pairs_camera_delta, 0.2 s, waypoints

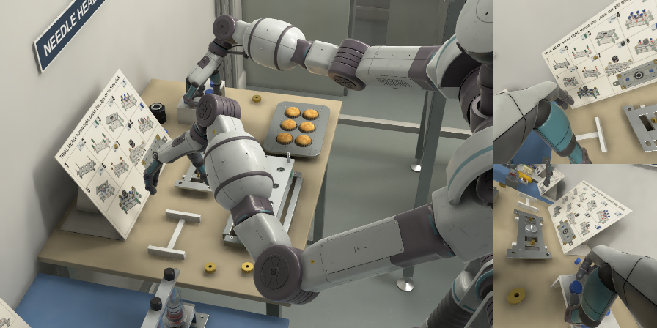R -138 -193 2248, -2 78 62, -81 35 -46, 20, tips 24 30 133, 25 86 135, 9 54 93. L -171 48 1821, 6 79 61, 100 -8 1, 119, tips 22 14 152, 30 -130 153, 6 -130 155. Base. Camera 1349, -3 -77 -64

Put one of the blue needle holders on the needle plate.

R: position x=+1 y=+0 z=+1 grip=-3 thumb thumb_x=+0 thumb_y=+3 thumb_z=+1 index index_x=+0 index_y=-3 index_z=+0 middle middle_x=+0 middle_y=+0 middle_z=+0 | L: position x=+0 y=+0 z=+0 thumb thumb_x=+0 thumb_y=+0 thumb_z=+0 index index_x=+0 index_y=+0 index_z=+1 middle middle_x=+0 middle_y=-1 middle_z=+0 | base forward=+0 left=+0 turn_left=+0.0
